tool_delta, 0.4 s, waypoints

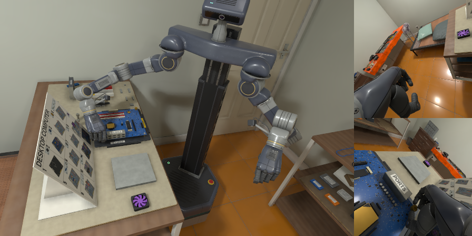R -277 761 807, 0 100 0, 64 0 -77, 9, tips 18 29 107, 18 64 108, 7 44 75, -10 41 66, -22 40 59. L 383 615 528, 0 100 0, 43 0 90, 10, tips 18 -29 107, 17 -64 108, 6 -44 74, -10 -40 66, -22 -39 59. Base. Camera 797, 8 58 81, 99 -14 0

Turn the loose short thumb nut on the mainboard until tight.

R497500498500500444499t499500500i500500500m500500500r500500500l500500500 L500499501500500500501t500500500i500500500m500500500r500499499l500500500 B500500500
